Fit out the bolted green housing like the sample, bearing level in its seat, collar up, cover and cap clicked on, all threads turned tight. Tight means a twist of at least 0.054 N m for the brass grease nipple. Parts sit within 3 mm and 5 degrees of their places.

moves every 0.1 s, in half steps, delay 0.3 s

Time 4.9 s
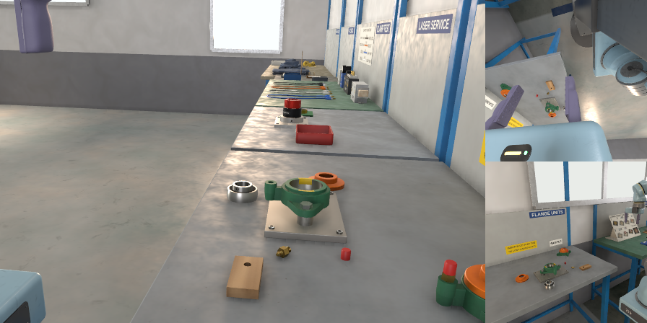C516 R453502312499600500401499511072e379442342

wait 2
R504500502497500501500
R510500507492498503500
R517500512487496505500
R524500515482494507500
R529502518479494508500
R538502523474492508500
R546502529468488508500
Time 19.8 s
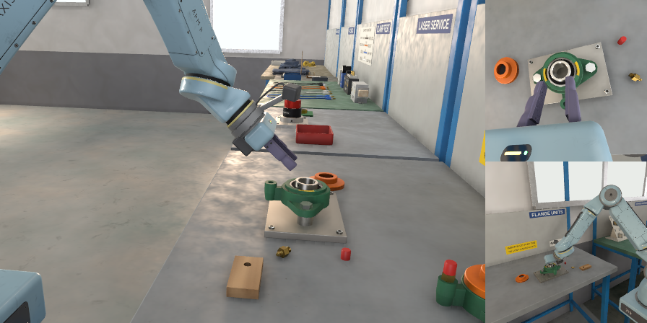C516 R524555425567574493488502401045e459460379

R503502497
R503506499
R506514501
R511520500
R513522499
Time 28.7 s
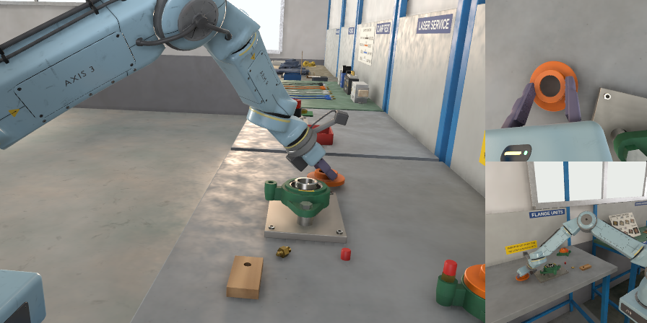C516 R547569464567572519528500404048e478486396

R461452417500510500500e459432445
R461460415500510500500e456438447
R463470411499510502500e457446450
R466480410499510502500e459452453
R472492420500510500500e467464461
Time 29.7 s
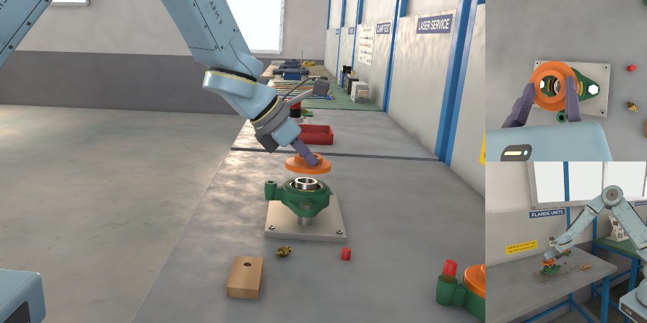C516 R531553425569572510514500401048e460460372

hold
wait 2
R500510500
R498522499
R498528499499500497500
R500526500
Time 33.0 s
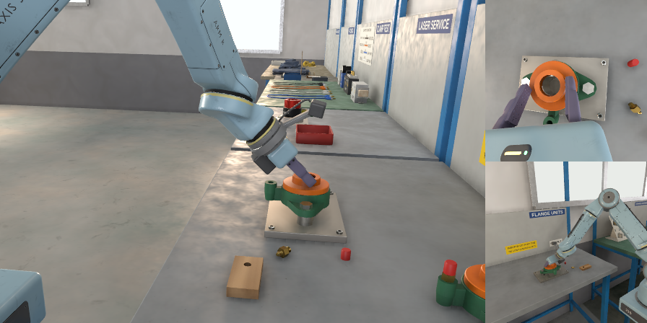C516 R530560424569572509513500401058e464463374

R481484474535532511500
R477494468549546518500
R477502463560556522500
R479510460565564527500e506506428
R479514460564568529500e509512425
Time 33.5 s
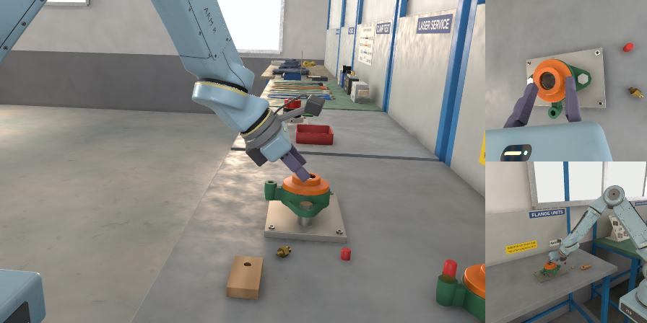C516 R525557419565575511490524403033e461460366

R479514460561568530500e507514426
R478516462559568531500
R480516461556568532500
R480518461553570533500
R479518460553572534500e505530425
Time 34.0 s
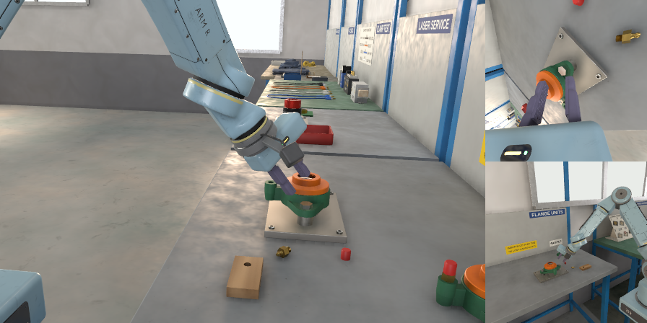C516 R519560408554582519429556457029e462462346

R478520462550572535500e505536421
R480520461547572536500
R482520466540566533500
R484518471533556530500
R488516477526544525500
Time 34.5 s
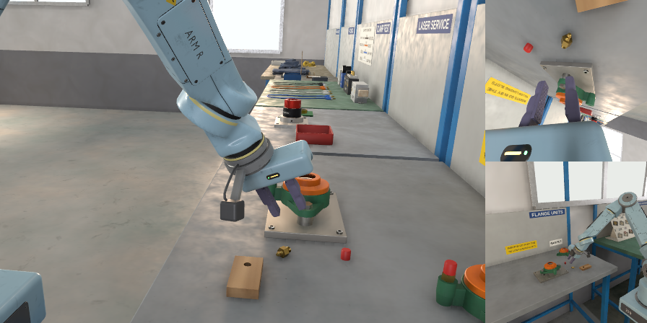C516 R513564397542587527413530538029e463470326

R491512485518532519500
R495508491510520511500
R498504495505510504500
Re502508490
hold
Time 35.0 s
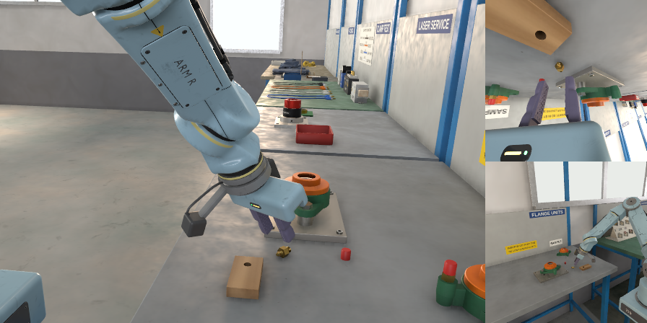C516 R510568392535588531431501573029e462476316

hold
hold
hold
R502510505
R507522510502500501500
R510528511
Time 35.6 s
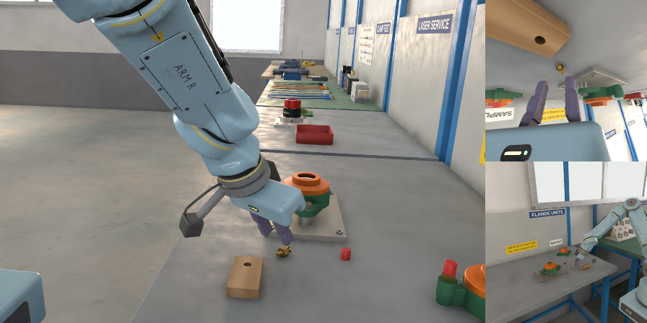C516 R510568392535588531432501573029e463477315

R512528508500500500494
R510524507
R509518504
R506512501
R504506500
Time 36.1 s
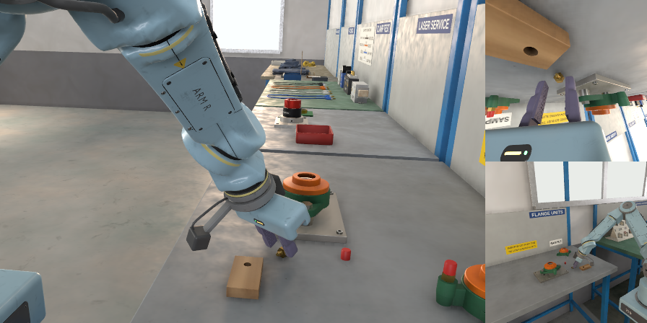C516 R513575394535588532432500573023e469482317

hold
hold
R500500500500500500486
hold
hold
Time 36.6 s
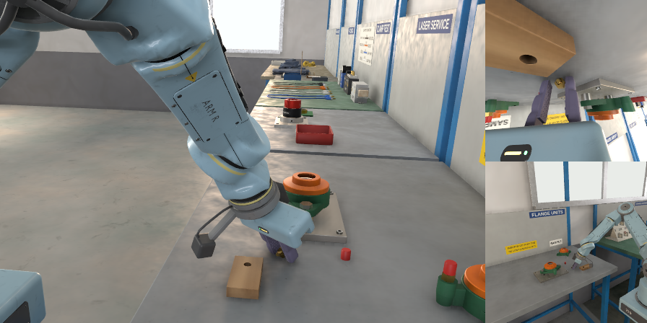C516 R514576394535588532432500573023e470484317

hold
hold
R500500500500500500494
hold
hold
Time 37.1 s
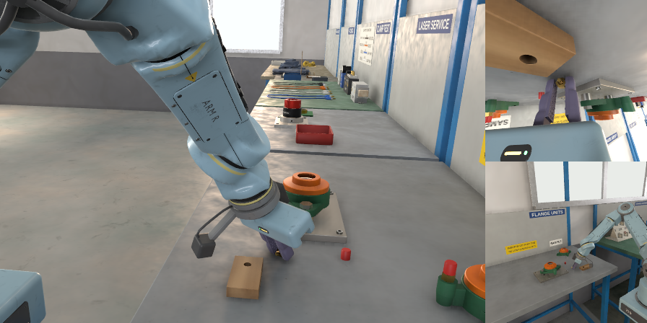C516 R514576394535588532432500573015e470484317

R501488503497494497500
R501476507492488492500
R499468517484474482500
R499468526475460472500
R499472532465452465500
R499474537459446460500e494458567
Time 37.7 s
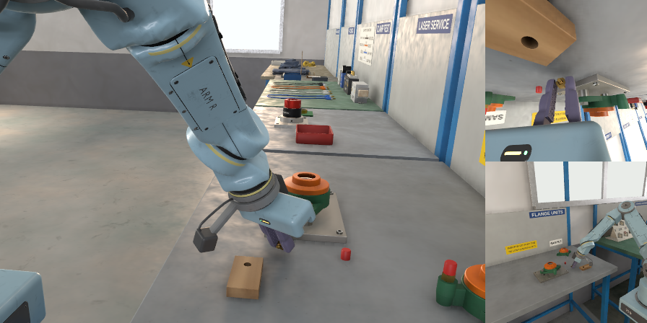C516 R514572396538588530425510565015e468478321

R497476540454444460500e494462572
R497478540452444461500e491462579
R497478540451448463500
R500478539448450464500
R498478539446450465500
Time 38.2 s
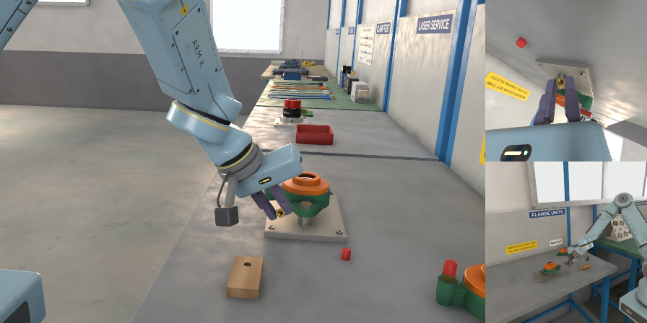C516 R513565406555581521417554510015e466467339

R498480539443452466500
R498482539443456470500
R498482539441458471500
R499482537439460470500
R498484539436460471500e485498572
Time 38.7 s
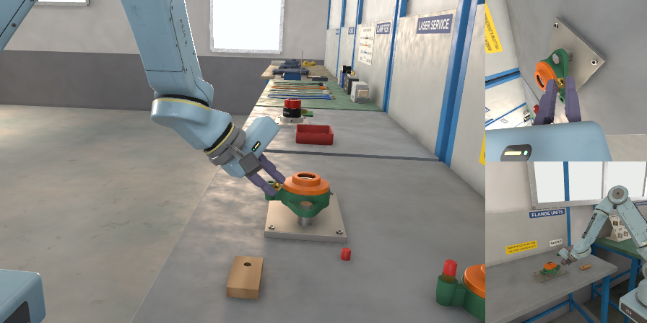C516 R513560416572569512449564442015e461459363

R499484537437464474500e486502566
R498486534438468477500e485504563
R498490530447476481500
R501494522458482486500
R500496515471488491500
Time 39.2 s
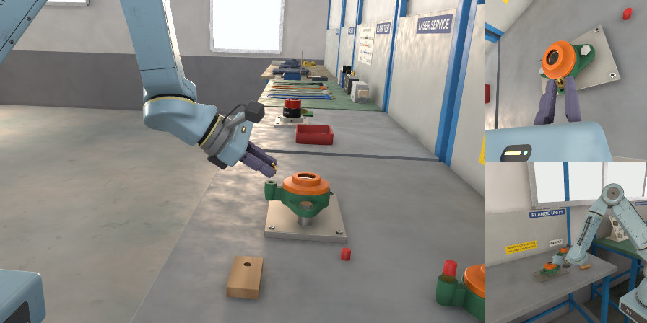C516 R513555426584554505491524403015e456459383

R500498509485494495500
R500500504493496497500
hold
hold
hold
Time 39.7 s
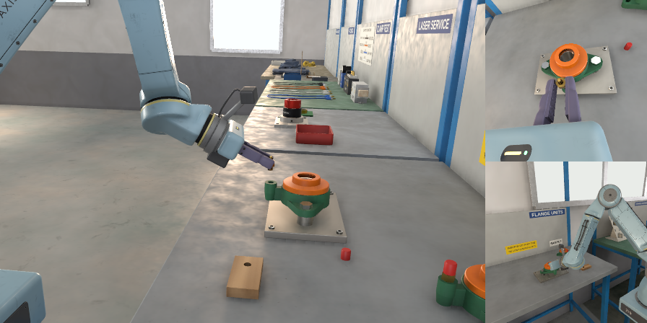C516 R513555430588547502502500400015e454460390

hold
R501510498
R502518496
R502524496
R499524497
R498520499
R500516500
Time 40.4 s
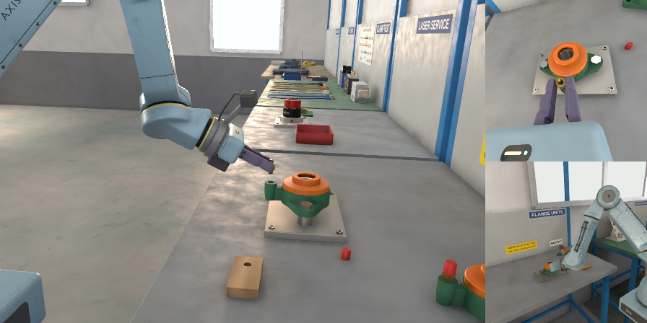C516 R514557429588547502502500400015e456462392

R500510500
R500506500
hold
hold
hold
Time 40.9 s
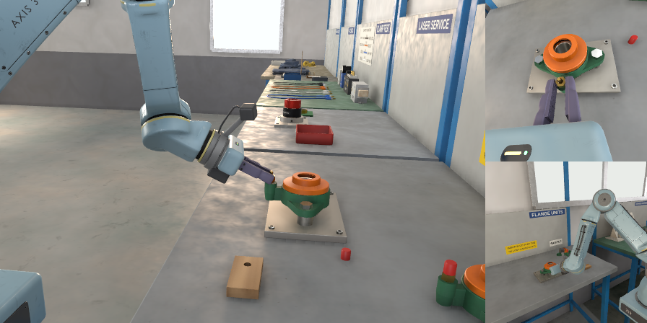C516 R513561429588547502502500400015e458464393

R500500500500500500500
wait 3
R500500500500500500510
R500500500500500500508
hold
hold
R498498499501500503500
R492492499502502505500
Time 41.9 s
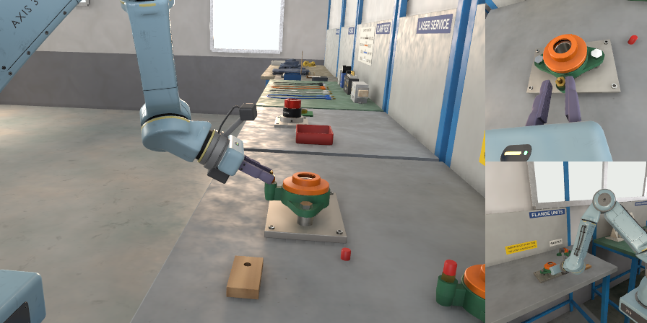C516 R513561429588547502502500400023e458464393

R488486497506504516500
R492484494514510533500
R496486494519516546500e489474436
R498494499517518549500e510490432
R502500501517518549500e528506433
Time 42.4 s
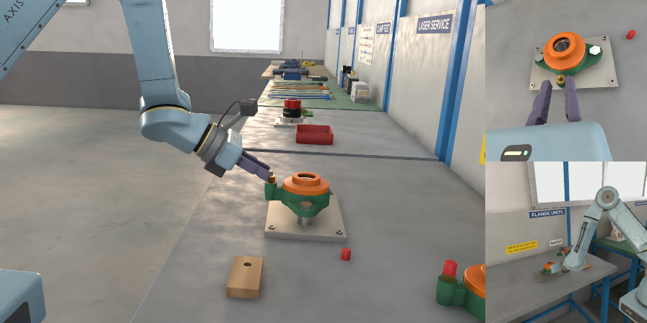C516 R512559428581558501498506400023e455459388

R502502501516520549500e540518435
R502502501514524552500e558538429
R500504500514530561500e574558428
R501506498513532565500
R498506499507528558500e556556472
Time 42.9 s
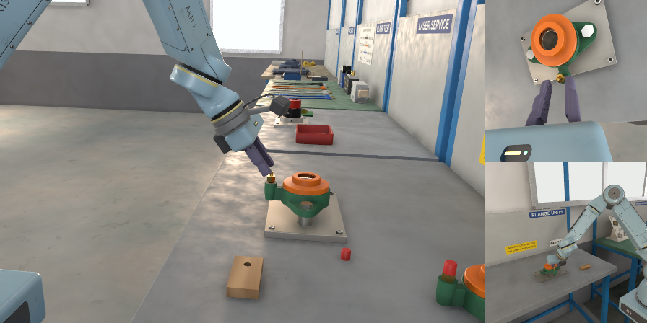C516 R512558429548588500474515405023e463462369

R497510503504522545500
R497516501501516531500
R498516499499510517500
R500514500499504506500
R500510500
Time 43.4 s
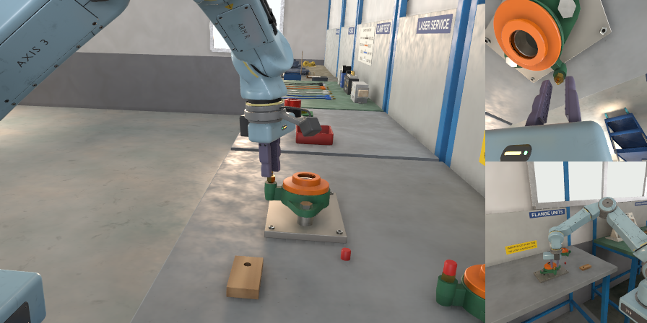C516 R512560429503600501448502415023e477476362

R500504500500500500500
hold
hold
hold
hold
R503502503500498500500
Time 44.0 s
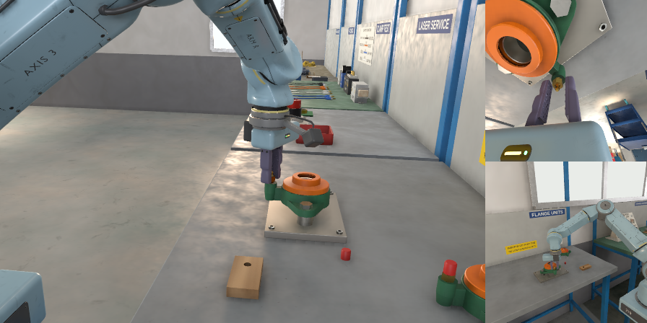C516 R512562429500600501446500416023e479477362

R506502507498494499487
R504502506
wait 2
R498500499500508500500
R497500501500542500496e479474528
R496500505500580500504e468462543
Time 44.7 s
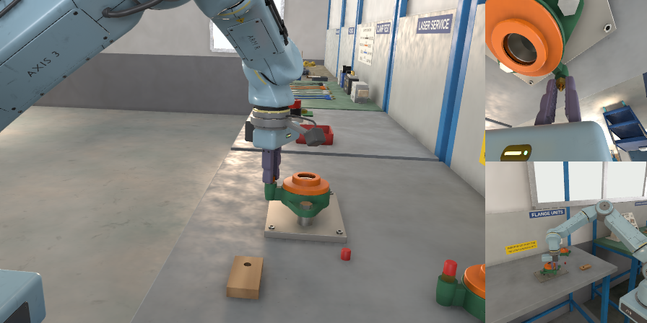C516 R512562430500600500448500414013e479478363

R498500505500598500500
R497500507502602501500
R497500507500606500500
R499500506500604500500
R499500506501604498500
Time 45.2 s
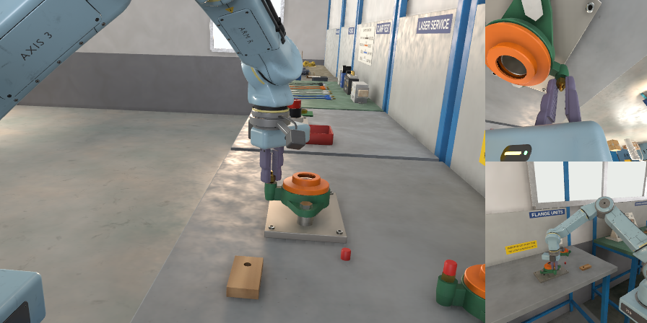C516 R512562431500600500408500460013e473472371

R501500507500604500500e485490524
R501500507502606501500
R502500505500606500500
R502500505500610500500e486492527
R502500505500610500500
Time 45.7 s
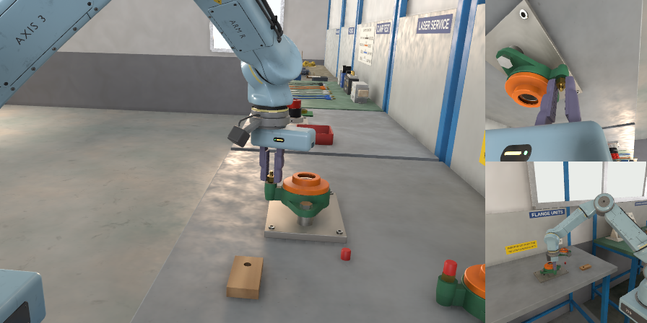C516 R512562432500600500417500556013e469468378

R503500503502610501500
R503500503502610501500
R504500502500610500500e484496526
R502500501500610500500
R502500501502610501500
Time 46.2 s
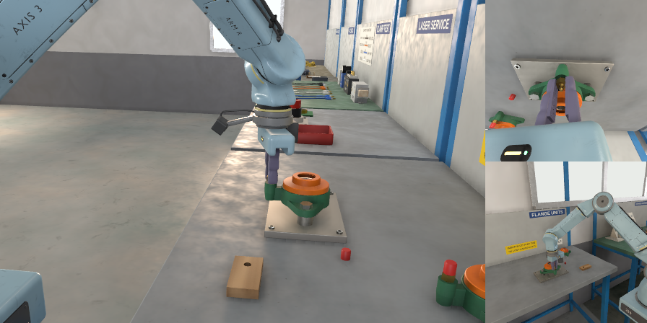C516 R514562433500600500507500600013e464466386

R500500500502608501500
R500500500502612501500e483494523
R498500499503610499500
R496500498503610499500
R496500498502610501500
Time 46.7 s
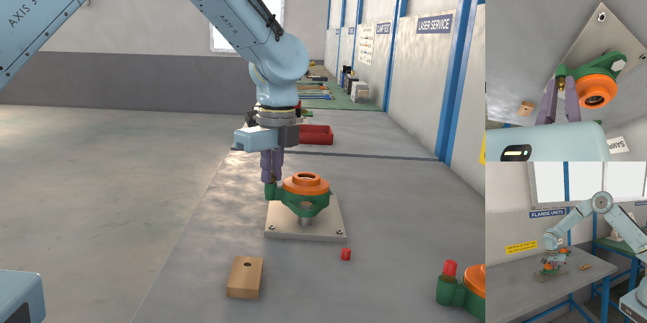C516 R515562432500600499590501543013e460465393

R494500499502610501500e482498525
R493500501502610501500
R493500501502584501500
R496500505502540501500
R498500504502510501510
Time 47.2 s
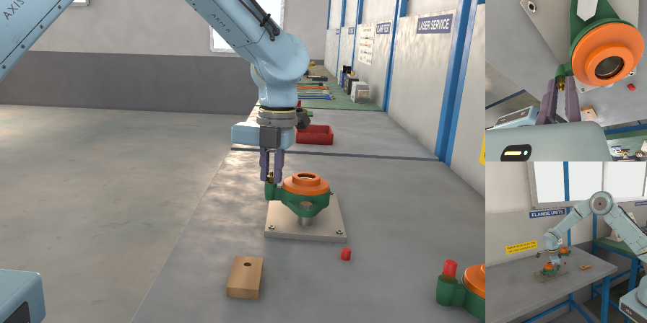C516 R515562430500600499582500443013e455464401

R499498502502500501508
R502498501500472500500
R505500504500426500500
R505500509500394500500e524502467
R505500509500386500500
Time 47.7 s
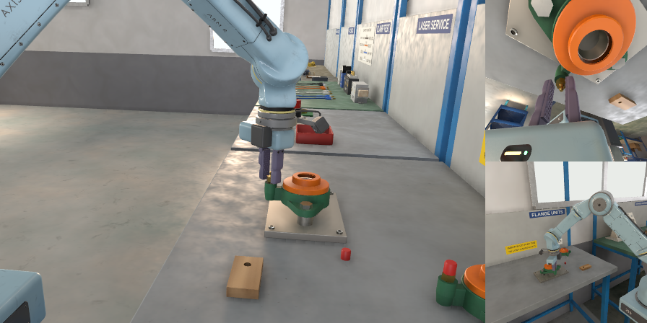C516 R515562430500600499564500423021e454464402

R502500510500384500500
R500500511500386500500
R499500508500386500500e521506472
R497500507500388500500e522506470
R495500506498388499500e519506473
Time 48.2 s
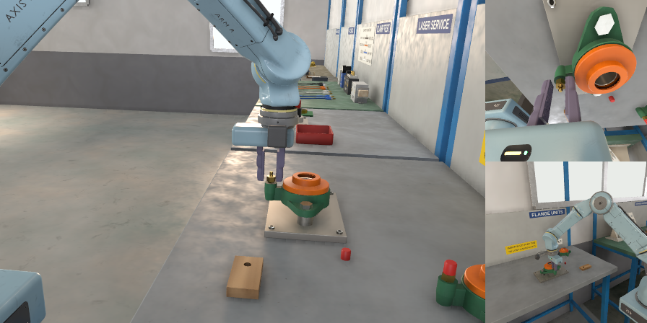C516 R516562432500600500599500513021e459465394

R491500505498388499500e515506476
R489500504499386502500e516506474
R490500502499386502500e517504472
R491502500498386499500e517504472
R491502496498386499500
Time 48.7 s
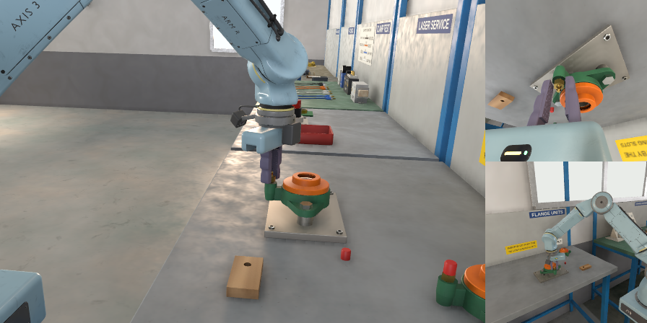C516 R514562434500600500535500594021e464466386

R492500494500386500500
R494498495500390500500
R494500493500392500500e516510470
R495502491500392500500e517512466
R498500490500390500500e516512468
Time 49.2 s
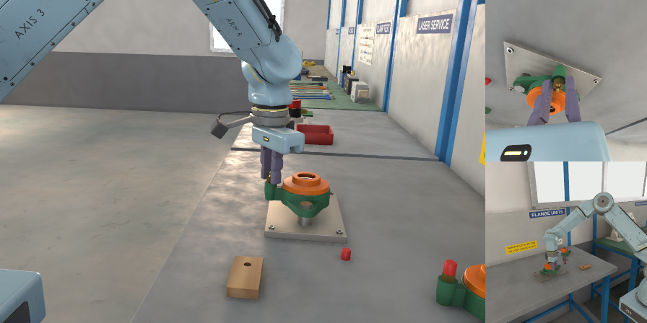C516 R512562434500600500434500575021e468468379

R499500493498392499500e517512472
R500502491498396499500
R502502490499400502500
R506500492499402502500e520520470
R507500494500400500500e522524470
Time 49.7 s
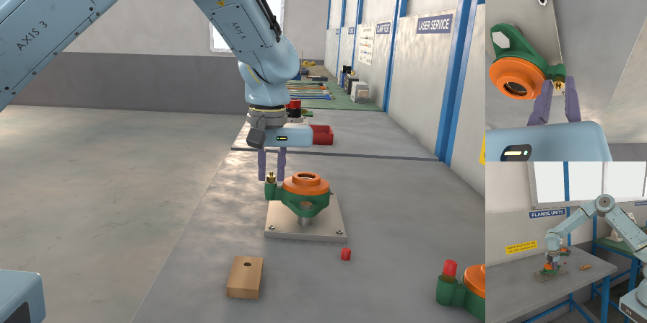C516 R511562431500600499402500481021e473471371

R508500497500402500500e519522478
R506500501500424500500
R504500500500464500500
hold
R502500501500500500500
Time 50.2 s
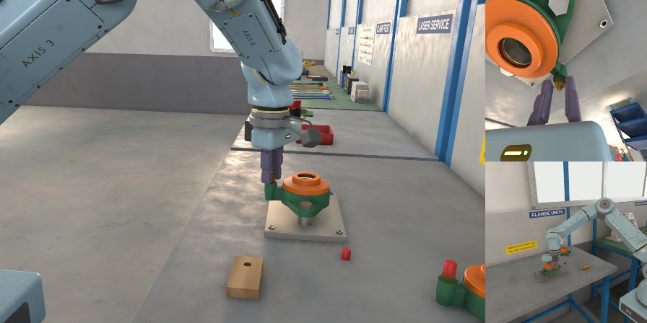C516 R512562430500600500456500410021e478476365

hold
hold
R498500504500542500500e475472531
R496500505500584500489e462460546
R495498506501572498500
hold
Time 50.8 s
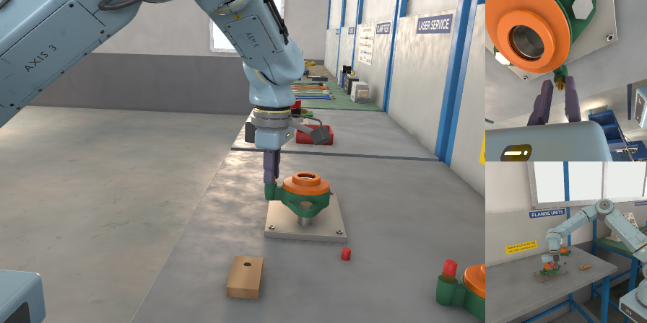C516 R512562430500600500460499408021e476474367

R499498502500506500500
R500498500500502500500
R499500502500532500494
R498500505502574501504
R499500508503600499500
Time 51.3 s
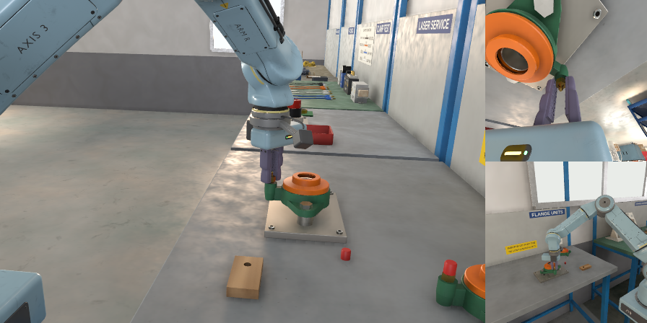C516 R512562430500600499427499432014e473471371

R499500508501606498500
R499498506500606500500e484488526
R501498507500606500500
R500498504500606500500
R500498504500606500500
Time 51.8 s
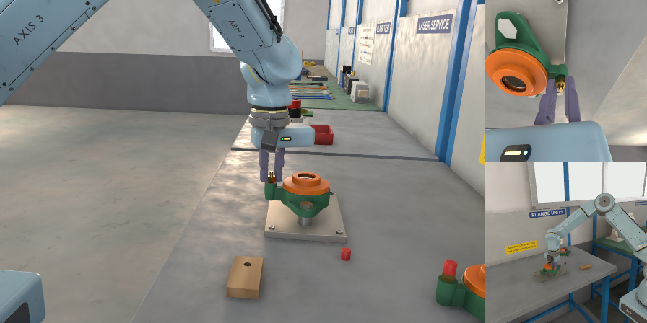C516 R512562432500600500400500503013e468468378

R500498504502606501500
R500498504502608501500e487496525
R501500503499606502500
R501500503499606502500
R499498502502584501500
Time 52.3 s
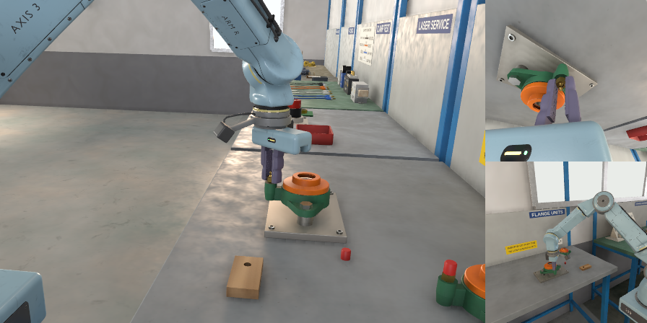C516 R513562433500600500450500587013e464466386

R498498504502554501500
R497498503501540503500
R497498503501536503500
R497498503499534502500
R497500503500536500500e498500504
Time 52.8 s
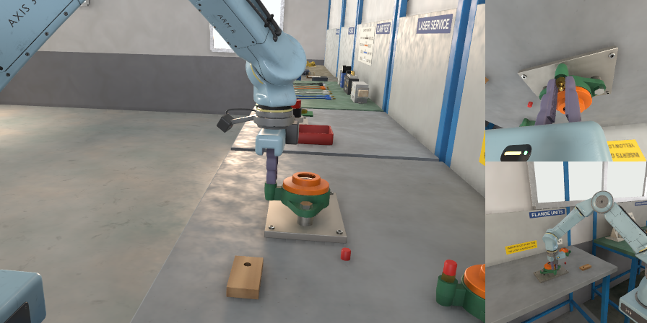C516 R514562433501600500524500597013e461465391

R497500503502556501500
R499500502502584501500
R497500501502602501500
R497500501504606502500
R497500501504608502500
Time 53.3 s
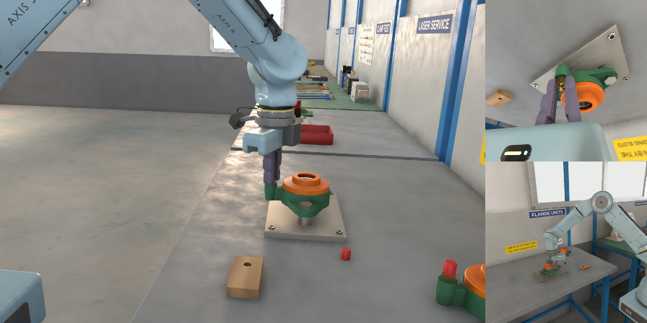C516 R515562432501600499564500576013e459465395

R496500500502608501500
R495500502502604501500e485500524
R495500502502608501500
R495500502502608501500
R492500503502604501500
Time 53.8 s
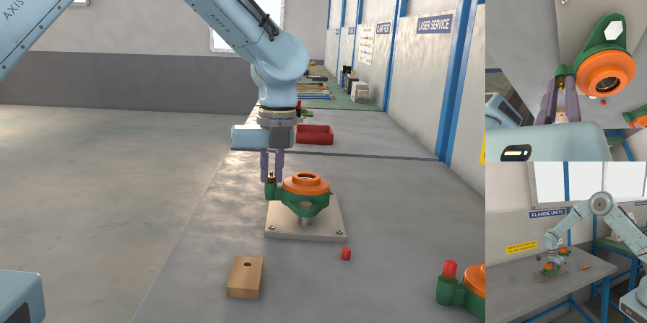C516 R515562431500600499599499486013e454465402

R494500504503574499500
R497500507503530499500
R497500507502506501500
hold
hold
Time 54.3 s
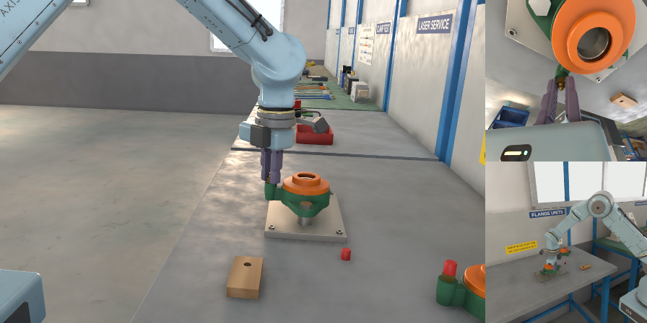C516 R514562429500600499555499417013e450465409

R497500507502498501510
R500500504502498501508
R501498503502496501500
R503498503502464501500
R504500506500418500500e520496470
